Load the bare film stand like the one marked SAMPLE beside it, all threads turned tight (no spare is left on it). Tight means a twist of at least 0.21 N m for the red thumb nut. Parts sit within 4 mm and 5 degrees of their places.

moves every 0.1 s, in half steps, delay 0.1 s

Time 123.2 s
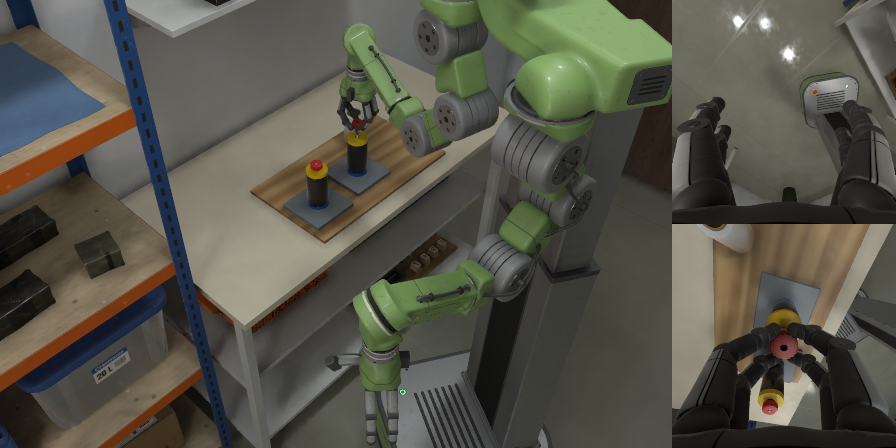C544 R509773635500600501588501452007t519489646i518512646m482510646r482490646e547734572 L509765416500600500498500600126t518574647i518426647m482426647r482574647e567729460

hold
hold
hold
R502502500
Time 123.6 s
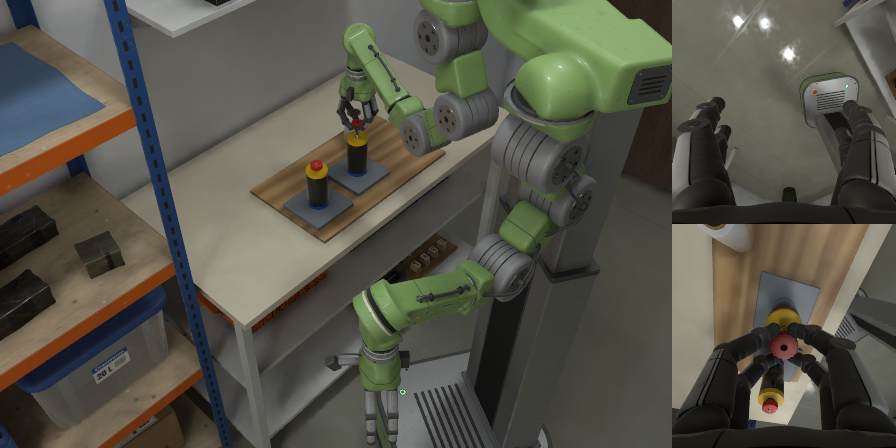C544 R509772635500600500588500452007t519489646i518512646m482510646r482490646e547734572 L509765416500600500498500600126t518574647i518426647m482426647r482574647e567729460

hold
hold
hold
hold
R500502498
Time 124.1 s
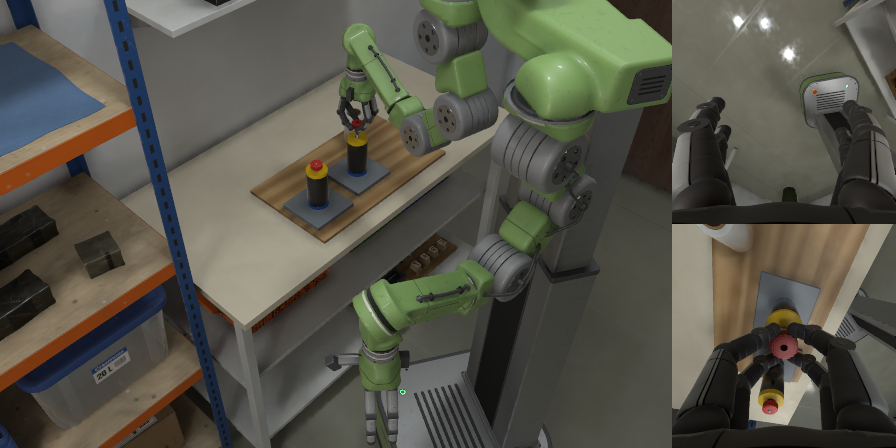C544 R509773635500600500588500452007t519489646i518512646m482510646r482490646e547734572 L509765416500600500498500600126t518574647i518426647m482426647r482574647e567729460

R500508498
R500510498
R499510498
R500510498
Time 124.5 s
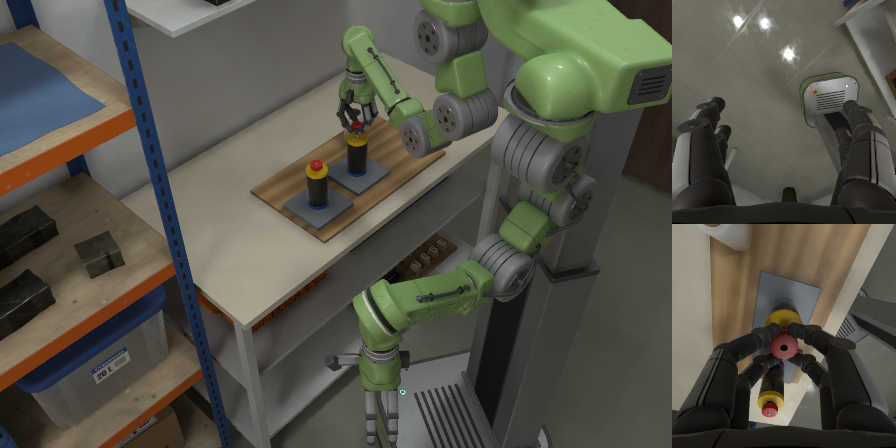C544 R509775634500600500588500452007t519489646i518512646m482510646r482490646e547736572 L509765416500600500498500600126t518574647i518426647m482426647r482574647e567729460

R502508500
R502510500i501490496m501492497r501507497
R502514500t500507497i501489496m501491497r501509497
R502500500t500508496i501487495m501489496r501510496
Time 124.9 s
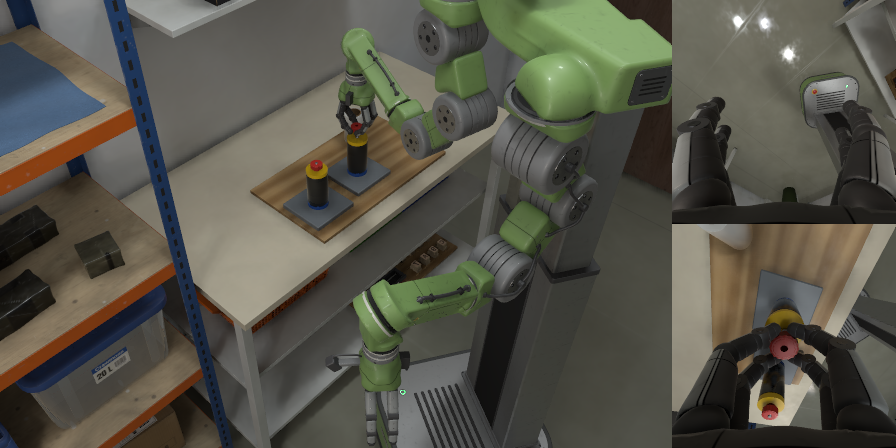C544 R508776634499600501588501452005t519490646i518511646m482510646r482490646e547736572 L510766416500600500498500600126t518574647i518426647m482426647r482574647e567729460

Ri501487495m501489496r501511496
Ri501487495m501490496r501511496
Rt499508497i501488495m501490496r501511496
hold
